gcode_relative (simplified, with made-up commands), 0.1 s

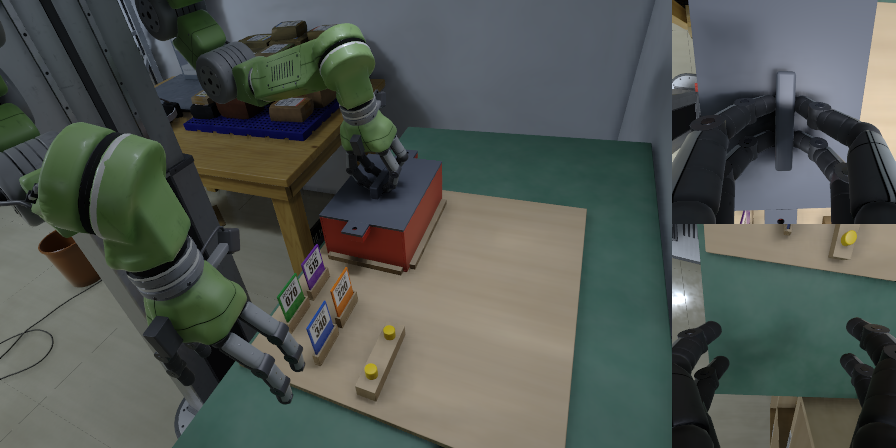R 441 -239 173, 7 6 -100, 96 25 9, 109, tips 18 -63 147, 18 63 147, -18 63 147, -18 -63 147. L 379 216 132, 3 24 -97, 99 9 6, 13, tips 18 15 147, 18 -14 147, -18 -14 146, -18 15 147. Base. Camera 732 -378 565, -50 62 -60, 84 53 -16

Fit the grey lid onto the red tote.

T1 G91 G1 X9.2 Y12.1 Z0.2 A-0.2 B-1.7 C3.4 S94.2
T1 M100 (thumb) 0.0 1.4 0.0
T1 M100 (index) 0.0 -3.6 0.0
T1 M100 (middle) 0.0 -3.7 0.0
T1 M100 (ring) 0.0 3.7 0.0
T2 G91 G1 X0.9 Y0.5 Z7.1 A0.0 B0.0 C0.0 S15.1
T2 M100 (thumb) 0.0 2.2 -0.1
T2 M100 (index) 0.0 -1.9 0.0
T2 M100 (middle) 0.0 -1.2 0.1
T2 M100 (ring) 0.0 1.7 0.1
